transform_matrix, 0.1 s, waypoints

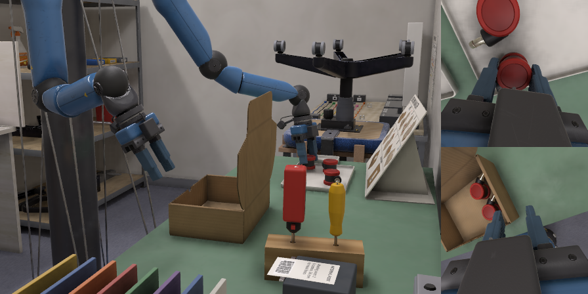R 495 -244 179, 42 23 -88, -1 -97 -26, 35. L 493 534 46, 22 -4 -97, -20 -98 0, 49. Base. Camera 1255 -1111 486, -56 80 -22, 82 57 0
right matrix: 0.905 -0.010 0.425 0.495 -0.118 -0.966 0.229 -0.244 0.408 -0.258 -0.876 0.179; gripper: 0.035
left matrix: 0.955 -0.198 0.219 0.493 -0.193 -0.980 -0.042 0.534 0.223 -0.002 -0.975 0.046; gripper: 0.049
base: 0.000 0.000 0.000

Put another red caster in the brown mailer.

right matrix: 0.905 -0.010 0.425 0.494 -0.118 -0.966 0.230 -0.244 0.408 -0.258 -0.876 0.179
left matrix: 0.955 -0.198 0.220 0.494 -0.194 -0.980 -0.038 0.517 0.223 -0.006 -0.975 0.076; gripper: 0.040
